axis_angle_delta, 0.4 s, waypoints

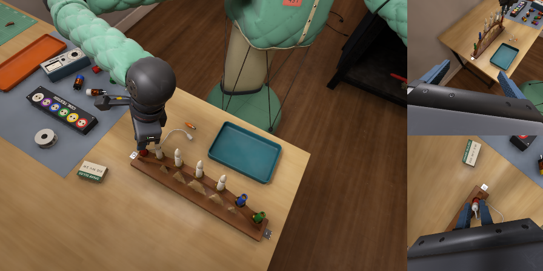R 616 -599 144, 4 -26 -97, -99 -15 0, 20. L 803 -61 335, 8 -78 -63, -95 13 -28, 110. Camera 916 -524 680, -48 14 -87, 17 98 7

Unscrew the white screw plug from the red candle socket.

right position: 0.0 0.0 -0.1; rotation: -0.37 -0.41 -0.84 0.1; gripper: 1.0
left position: 0.0 0.0 0.0; rotation: -0.49 -0.76 -0.43 0.1
